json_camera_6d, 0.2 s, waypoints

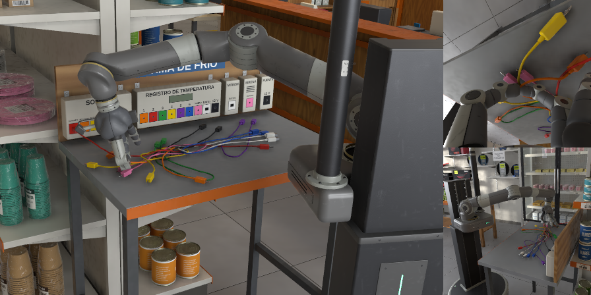R -262 50 1670, 21 89 41, -10 -39 91, 0, tips 0 -5 156, 30 125 157, 0 12 157, -30 126 156. Camera 687, 4 -93 -36
{"arm": {"position": [-0.262, 0.050, 1.670], "rotation": [-0.972, 0.234, -0.010, -0.104, -0.395, 0.913], "gripper": 0.000, "thumb": [0.000, -0.005, 0.156], "index": [0.030, 0.125, 0.157], "middle": [0.000, 0.012, 0.157], "ring": [-0.030, 0.126, 0.156]}}

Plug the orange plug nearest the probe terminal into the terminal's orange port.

{"arm": {"position": [-0.262, 0.050, 1.669], "rotation": [-0.972, 0.234, -0.010, -0.105, -0.395, 0.913], "gripper": 0.000, "thumb": [0.000, 0.014, 0.141], "index": [0.030, 0.127, 0.155], "middle": [0.000, -0.019, 0.136], "ring": [-0.030, 0.126, 0.156]}}
